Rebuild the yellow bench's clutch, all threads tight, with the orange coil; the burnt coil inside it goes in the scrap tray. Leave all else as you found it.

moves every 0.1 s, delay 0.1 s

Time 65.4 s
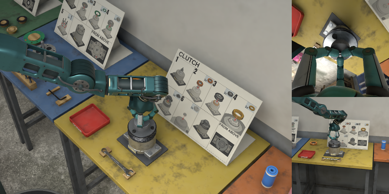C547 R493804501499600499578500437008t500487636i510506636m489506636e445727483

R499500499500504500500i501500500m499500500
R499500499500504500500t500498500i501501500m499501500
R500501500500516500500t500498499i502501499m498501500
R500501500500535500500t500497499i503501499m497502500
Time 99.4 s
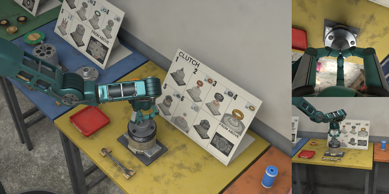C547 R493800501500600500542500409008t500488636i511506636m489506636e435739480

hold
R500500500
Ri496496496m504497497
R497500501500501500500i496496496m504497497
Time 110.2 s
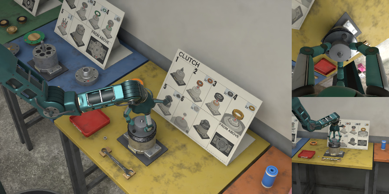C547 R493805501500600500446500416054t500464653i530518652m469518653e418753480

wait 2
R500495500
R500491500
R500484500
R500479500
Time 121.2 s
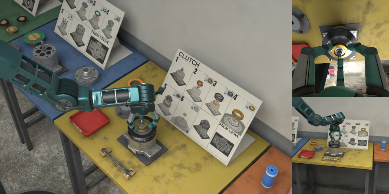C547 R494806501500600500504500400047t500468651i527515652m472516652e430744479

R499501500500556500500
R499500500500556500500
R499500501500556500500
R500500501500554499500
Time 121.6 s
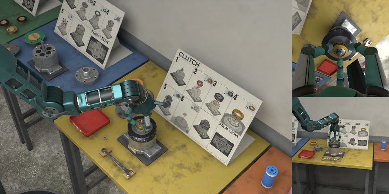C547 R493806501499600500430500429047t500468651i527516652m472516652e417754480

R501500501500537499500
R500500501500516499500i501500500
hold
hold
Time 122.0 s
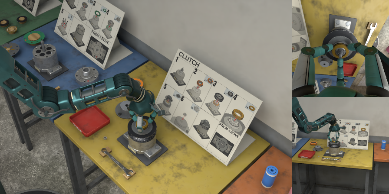C547 R493806501501600500406501466047t500469651i527516652m472516652e412756482

hold
hold
hold
R499501500
hold
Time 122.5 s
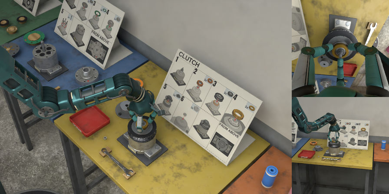C547 R493806501501600500406501465047t500469651i528516652m472516652e412756482

Rt500499500
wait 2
R500500500500499501500t500502501i498499501m503498501
R500500500500498501500i497498501
R501500500500497501500t500503501m504498500
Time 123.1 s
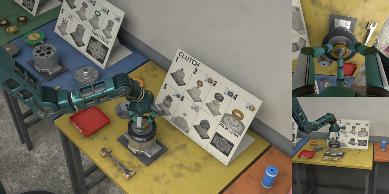C547 R493806501500600500406500465047t500468652i527516652m473516652e412756482

R500500500500493500500t500499500i496498500m500500499
R500500500500475500500t500503499i495497498m506496498
R500500500500456500500t500510496i487493494m514492494
R501500500500446500500t500517494i481489491m520488491
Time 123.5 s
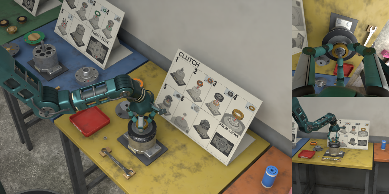C547 R493806501499600500414499450044t500468652i526515653m474515652e413756482

R501500500500444500500t500518493i480488490m520488490
R501499500501443500500m519489492
R501499500501444500500t500517494
R501499501501444500500
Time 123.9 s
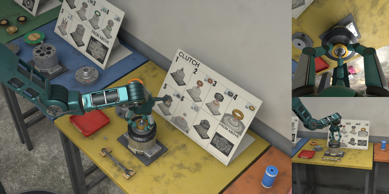C547 R493806501500600499476499403041t500470652i525514652m476514652e423750479

R501499501500445501500i481488491
R501499501500451501500
R501499501500457500500
R500499501500464500500
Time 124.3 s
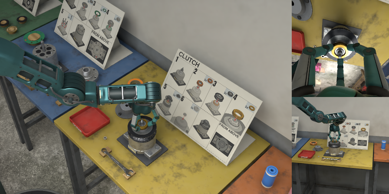C547 R493806501499600500551500414041t500470652i525514652m476514652e438736480

R500499501500478500500
Ri481488491m519488491
Ri481488491m519488491
Ri481487491m519488491
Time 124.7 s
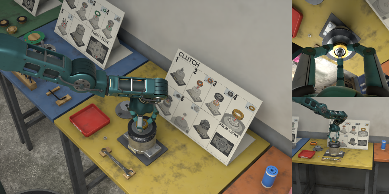C547 R493806501499600500577501436041t500470652i524514652m476514652e445725483

Rt500512496i487491494m513491494
R500499500499502500500t500503499i496497499m504497499
R500499500500503500500t500499500i501500500m499500500
R500500501500504500500t500499500i501501500m499501500
R500500500500508500500t500499500i502501500m499501500
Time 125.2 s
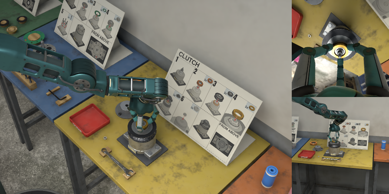C547 R493806501499600500576501435043t500469652i525515652m475515653e445726483

R500500500499523500500t500498500m499501500
R500501500499539499500
R499501500500548499500
R499500499500553500500t500501500
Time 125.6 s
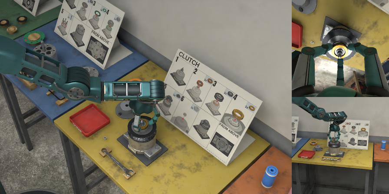C547 R494806501499600499552500414047t500467652i527516652m473516653e438736481

R499500499500556500500
R499500500500557500500i501501500
R499500500500556500500m499501500
R500500500500556499500
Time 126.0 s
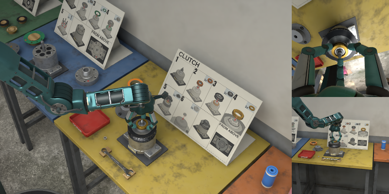C547 R493806501499600500475499403047t500467652i527516652m472516653e424749479

R500501501499556499500t500499500
R500501501499555500500
R500500502500539499500i501500500
R500500501500518499500
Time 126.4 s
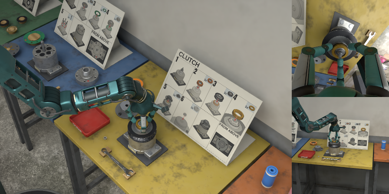C547 R493806501499600500412499452049t500467652i528516652m471517653e414755482

hold
R500500500
Rt500501500i499499500m502499500
R500500500499499500500t500505500i496497500m505497500
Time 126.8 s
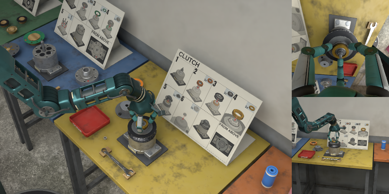C547 R494806501500600500406500466050t500466652i529517653m471517653e412756483

R499500500499497500500
R500500500500496500500t500505500i496497500m501500500
R500500499500496501500t500501500i498499500m503498499
R500500499500482501500t500507497i490494496m511494495
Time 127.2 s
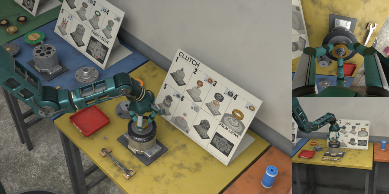C547 R493806501500600500407500463044t500470653i526515653m473515653e413756483

R499501500500461501500t500513494i483490492m520489491
R500500500500447500500t500517493i479488490m522487490
R500500500501443500500
R500499499501443500500i481489491
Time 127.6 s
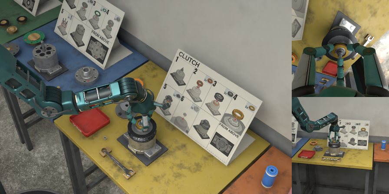C547 R493806501499600499434498425040t500471652i524514652m475514652e417754480

R500499499501444501500
R500500500501444501500m520488491
R500499500501444501500
R500499500500448500500
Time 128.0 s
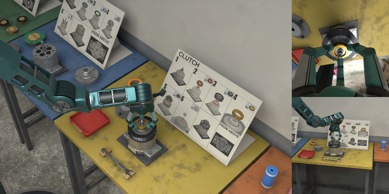C547 R493806501500600499511499401040t500472652i524514652m476514652e430745479

R500500500500453500500
R500499500500460501500
R499499500500475501500
hold
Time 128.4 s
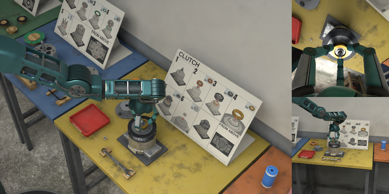C547 R493806501500600499572500430040t500472652i524514652m475514652e443729482

hold
R499499499500500500500
hold
hold
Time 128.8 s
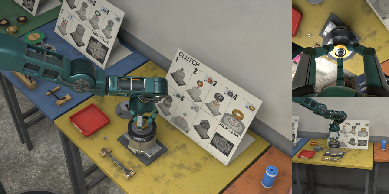C547 R493806501500600499577500437040t500472652i524514652m476514652e445726483

R499499499500502500500t500512496i486491494m515490494
R499499499500503500500t500504499i495497498m505497498
R499499499500503500500t500499500i501500500m499500500
R500500500500506500500t500499500
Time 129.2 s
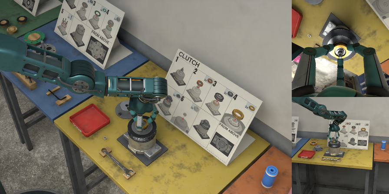C547 R493806501500600499576500435041t500471652i525514652m475514652e444728483

R500500499500522500500t500498500i501501500m499501500
R500500499500539500500t500498500i502501500m498501500
R499500500500550500500
R499500500500554499500
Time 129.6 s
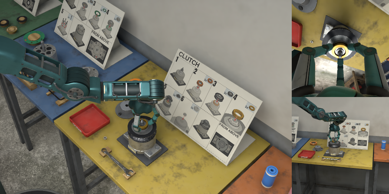C547 R493806501499600499553499415046t500468652i527515652m473515653e438736481

R499501500500556499500m498501500
R499500500500556499500i501501500
R500500501500556500500
R500500501500556499500
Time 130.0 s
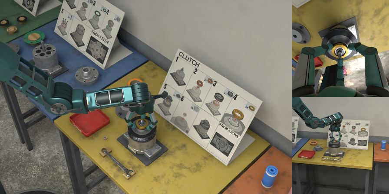C547 R493806501499600499476499403049t500467652i528516652m471517653e423749479

R499501501500556499500
R499500500500555499500t500499500
R500500501500539499500
R500500501500518499500
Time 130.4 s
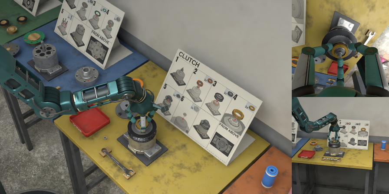C547 R493806501499600500413499451050t500467652i529517652m471517653e413756482

hold
R500500500
Rt500501500i499500500m502499500
R500500500499498501500t500505500i496498500m505497500
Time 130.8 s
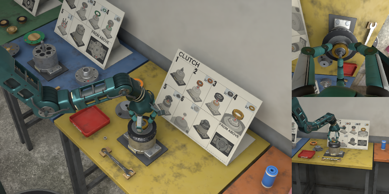C547 R493806501500600500406500466050t500466652i529517652m471517653e412756483

R500500500500497501500
R500500500500497500500t500505500i496498500m505497500
R500500500500496500500t500499500i496498500m501500500
R499500500500481500500t500504499i495497499m506496498
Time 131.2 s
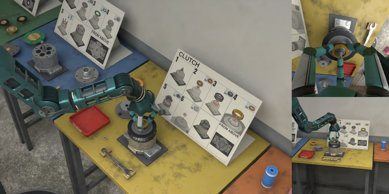C547 R493806501500600500407499463043t500470653i526515653m474515653e413756482

R499500499500460501500t500511496i487493495m514492494
R500500500500448501500t500518493i481489490m521488490
R501500500501444501500t500519493i480488490m521488490
R501500500501443500500m520488490
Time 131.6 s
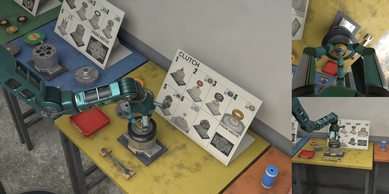C547 R493806501499600499435498424040t500471652i524514652m476514652e417754480

R500500500501443500500t500517493
R500500500501443501500
R501500500501444501500
R500499500501450501500
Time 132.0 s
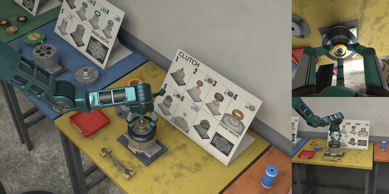C547 R493806501500600499512499401040t500471652i524514652m476514652e430744479

R500499500500457500500
R500500500500461500500
R500499500500473501500
R500499500500488501500
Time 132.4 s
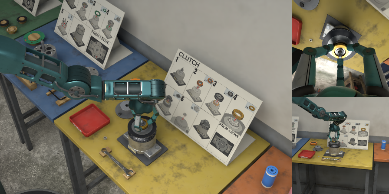C547 R493806501500600500571500429040t500471652i524514652m476514652e443730482

hold
hold
hold
Ri481488490m519488490
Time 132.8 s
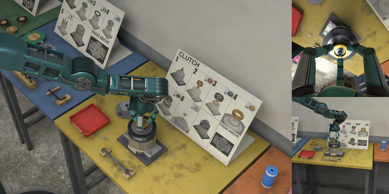C547 R493806501499600500578500437040t500471652i524514652m476514652e446724483

Ri481488490m519487490
R500499500i482488490m519487490
Ri482488491m519487491
Ri482488491m519487491
Ri482488491m519487490
Ri482487491m519487490
Rt500511496i488492495m513491494
R500499500500502500500t500503499i497498499m503498499
R500499500500503500500t500499500i501500500m499500500
R500499500500504500500t500499500i501501500m499501500
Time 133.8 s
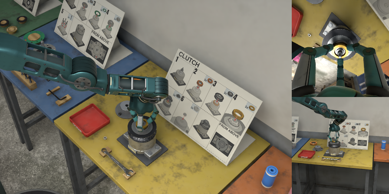C547 R493806501499600499577500436041t500470652i524514652m476514652e446725483

R500499500500509500500t500498500i501501500m499501500
R500500500500524500500t500498500i502501500m498501500
R500500500500538499500t500498500
R499501499500547499500
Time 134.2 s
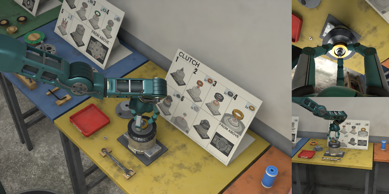C547 R494805501499600499565500424046t500468653i526515652m473515653e442731482

R499500500500552500500
R499500500500555500500t500501500m499501500
R499500500500556500500t500501500i501501500
R499501500500556499500t500500499
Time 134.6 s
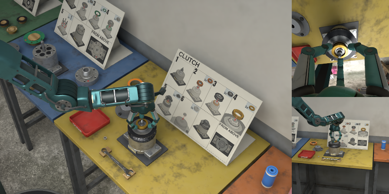C547 R494805501499600499497499400048t500467653i527516652m472516653e428746479

R499501501499556499500t500499500
R499500501499556500500
R500500501500556500500
R500500501500540499500
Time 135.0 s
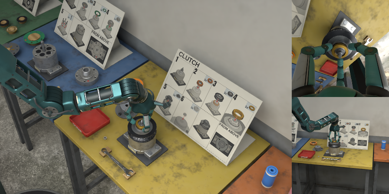C547 R493805501499600499425498434050t500466652i528516652m471517653e416754481

R500500501499518499500i501500500
hold
hold
hold
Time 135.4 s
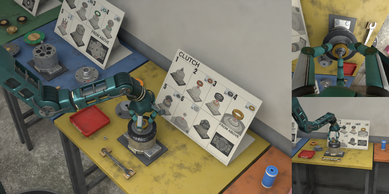C547 R493805501499600500406499466050t500466652i529517652m471517653e413756483

hold
hold
R500501500
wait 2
R499500500501498500500t500501500i499500500m502499500
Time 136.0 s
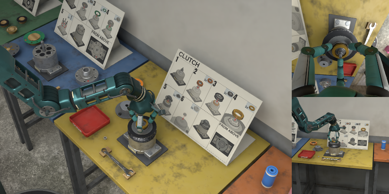C547 R493805501499600499406499465050t500466652i529517652m471517653e413756483

R499500500501497499500t500505500i496498500m505497500
R500500500501497499500
R500500500500493500500t500505500i496498500m505497500
R500500499500475500500t500501500i496498500m501499499
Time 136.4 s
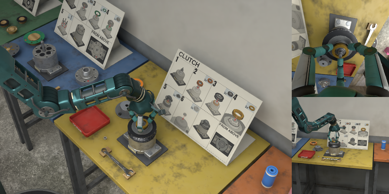C547 R493805501500600500407500462044t500470653i527515652m474515653e412756482

R500500499500456500500t500504498i495497498m507496497
R500500499500446500500t500511496i488493495m514492494
R500500499500444500500t500517494i481489491m522487490
R500500499501443500500t500518493i481489490m522487489
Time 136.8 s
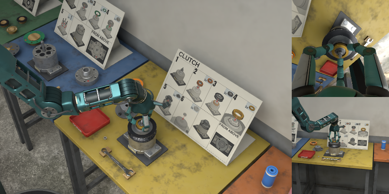C547 R493806501500600499440500420042t500470652i525514652m475514653e417754480

R500499499501444501500i481489491
R501499499500444501500m521488490
R501499499500444500500
R500499499500447500500
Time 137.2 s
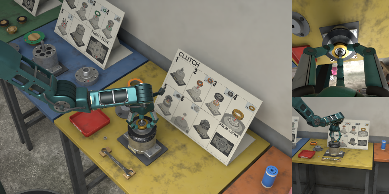C547 R493806501500600500517500401040t500471652i524514652m476514652e430744479

R501499499500451500500
R500499499500465501500
R500499499500484501500
R500499499499496500500
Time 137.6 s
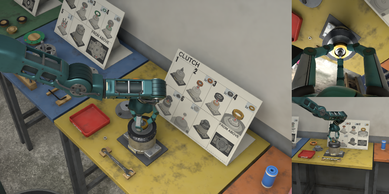C547 R493806501500600501575500434040t500471652i524514652m476514652e443729482

hold
hold
Rt500516494i482489492m519488491
R500499499500502500500t500508498i491495497m510494497
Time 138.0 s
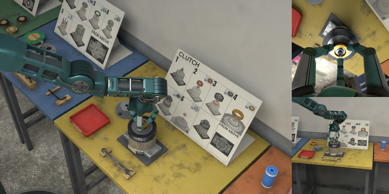C547 R493806501500600500577500436040t500471652i524514652m476514652e444727483

R500499499500503500500t500499500i500500501m500500501
R500499499500503500500i501500500m499500500
R500500499500507500500t500499499i501501499m499501499
R500501500500524500500t500499499i501501499m498501499
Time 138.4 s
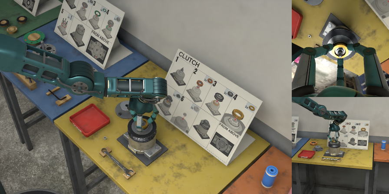C547 R493805501500600500575500434043t500469653i526515653m475515653e444728482

R500500500500542500500t500498500i502501500
R499500500500553500500i502501500m498501500
R499500500500556500500t500499500
R499500500501556500500m498501500
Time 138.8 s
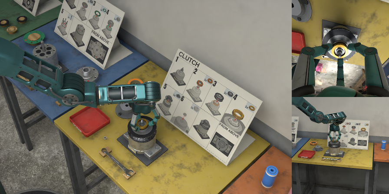C547 R494805501500600499532499405047t500467652i527516652m473516652e434741479

R499500500501556500500
R499501501500556500500
R499501501500556500500i501500500
R499500501500556500500
